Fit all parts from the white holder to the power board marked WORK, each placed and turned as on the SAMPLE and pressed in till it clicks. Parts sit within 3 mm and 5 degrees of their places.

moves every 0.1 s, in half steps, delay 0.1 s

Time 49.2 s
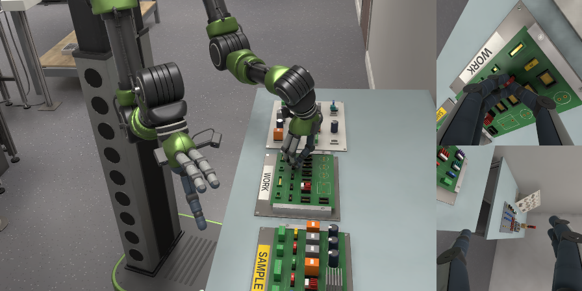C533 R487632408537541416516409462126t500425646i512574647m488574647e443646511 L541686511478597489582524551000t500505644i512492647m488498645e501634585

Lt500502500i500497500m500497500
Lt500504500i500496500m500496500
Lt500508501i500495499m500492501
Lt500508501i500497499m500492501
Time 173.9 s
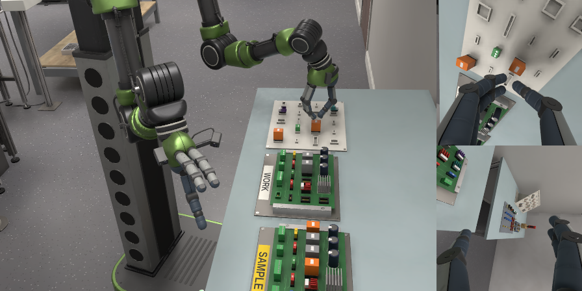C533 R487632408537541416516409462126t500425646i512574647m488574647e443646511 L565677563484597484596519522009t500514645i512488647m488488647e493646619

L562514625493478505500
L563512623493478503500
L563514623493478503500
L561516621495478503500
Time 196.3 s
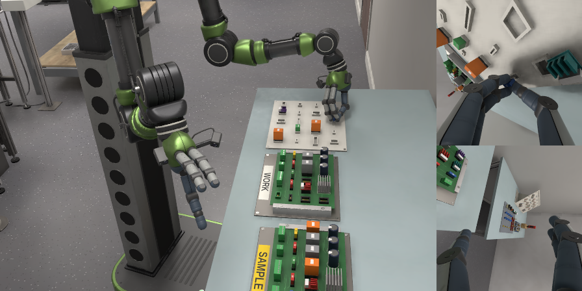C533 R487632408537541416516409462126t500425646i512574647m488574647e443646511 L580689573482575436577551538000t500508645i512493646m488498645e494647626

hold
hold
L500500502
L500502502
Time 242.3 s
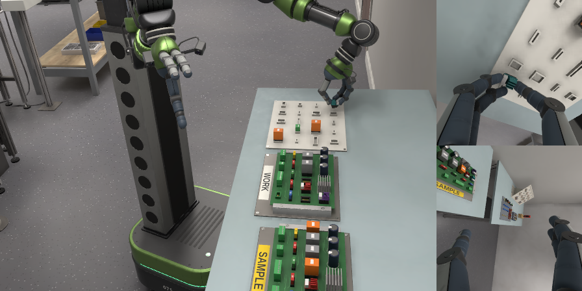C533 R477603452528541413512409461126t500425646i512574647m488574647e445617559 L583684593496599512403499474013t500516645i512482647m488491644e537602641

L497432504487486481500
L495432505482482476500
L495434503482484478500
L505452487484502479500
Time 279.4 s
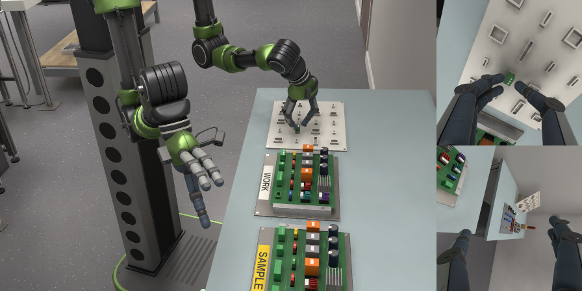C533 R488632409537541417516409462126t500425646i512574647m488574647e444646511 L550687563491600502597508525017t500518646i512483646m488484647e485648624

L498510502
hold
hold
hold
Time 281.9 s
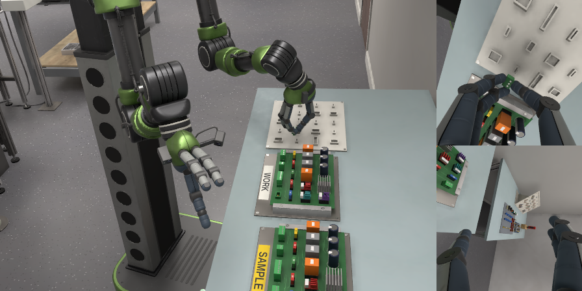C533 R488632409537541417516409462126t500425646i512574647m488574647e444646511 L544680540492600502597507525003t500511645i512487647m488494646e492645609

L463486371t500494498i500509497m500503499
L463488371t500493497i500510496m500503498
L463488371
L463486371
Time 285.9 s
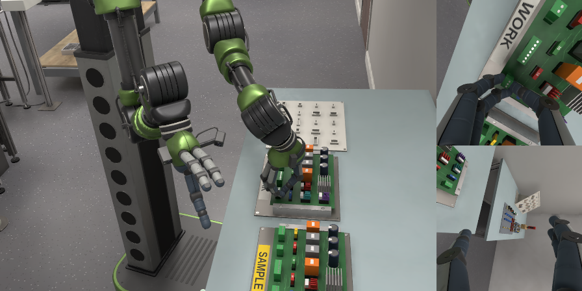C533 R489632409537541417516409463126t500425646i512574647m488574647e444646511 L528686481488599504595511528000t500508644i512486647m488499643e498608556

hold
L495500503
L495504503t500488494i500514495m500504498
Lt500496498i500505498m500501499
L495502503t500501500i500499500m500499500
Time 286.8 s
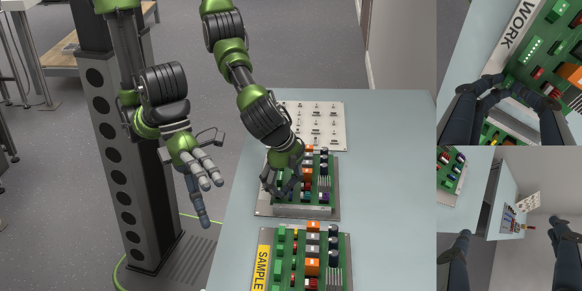C533 R488632409537541417516409462126t500425646i512574647m488574647e444646511 L527686481488599504595510528004t500511644i512483647m488498643e498608556

L497470506t500501500i500501500m500497501
L499454506i500502500m500498501
L499430506
L502414509500502500500t500504500i500497499m500491501
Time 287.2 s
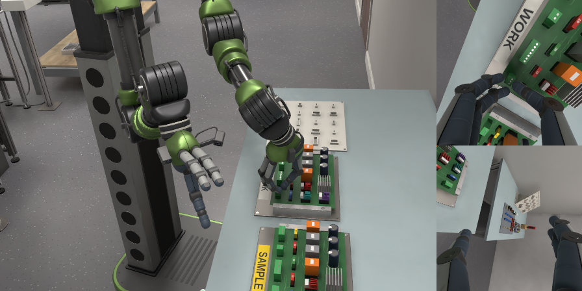C533 R488632409537541417516409463126t500425646i512574647m488574647e444646511 L527681481488599504595511528008t500513644i512483647m488494644e497610557

L507412520500510498500t500514501i500489500m500481502
L512422535498520498500t500522501i500481500m500474502
L520442557497530495500t500520501i500482500m500476502
L529456576495536495500t500513501
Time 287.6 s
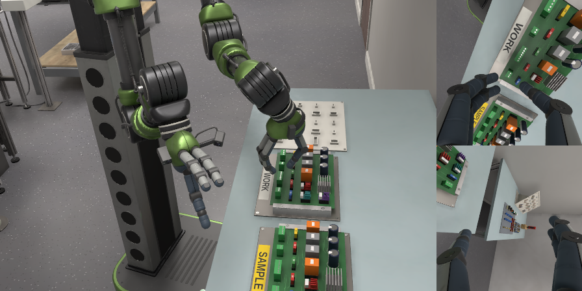C533 R488632409537541417516409462126t500425646i512574647m488574647e444646511 L529665486490599504598510519047t500533645i512467647m488470646e496618564

L535468594495538495500t500506500m500492500
L541474607495536495500
L544476612495534495500t500501500
L546478612497530495500
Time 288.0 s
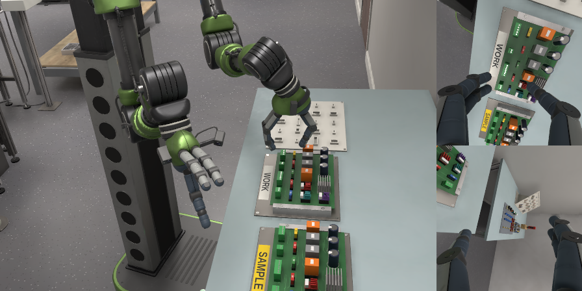C533 R488632409537541417516409463126t500425646i512574647m488574647e444646511 L535661500493600502600507499059t500539645i512462647m488463647e496628575

L540478601497528495500
L531482583499522496500
L520488555498514498500
hold
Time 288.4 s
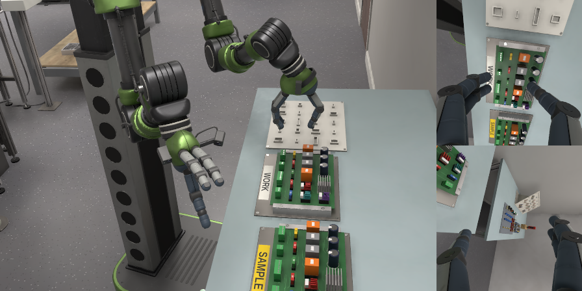C533 R488632409537541417516409463126t500425646i512574647m488574647e444646511 L542657516496600501599505483060t500539646i512462647m488462647e496637590

L502498511500502500500
hold
hold
hold
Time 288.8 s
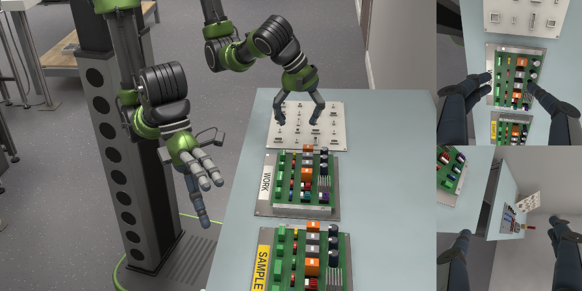C533 R488632409537541417516409462126t500425646i512574647m488574647e444646511 L543657518496600501598504482060t500539646i512462647m488462647e497638592

hold
hold
hold
hold
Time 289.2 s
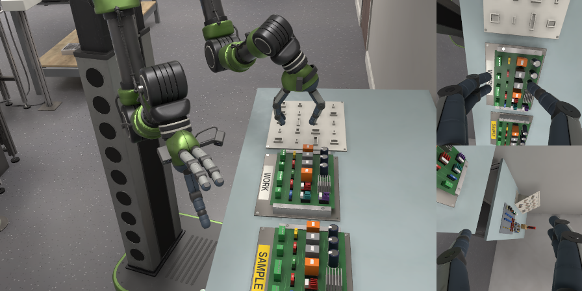C533 R488632409537541417516409463126t500425646i512574647m488574647e444646511 L543657518496600501598504482060t500539646i512462647m488462647e497638592

hold
hold
hold
hold
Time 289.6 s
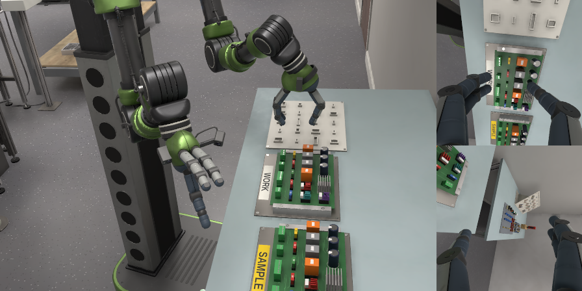C533 R488632409537541417516409462126t500425646i512574647m488574647e444646511 L543657518496600501598504482060t500539646i512462647m488462647e497638592

done
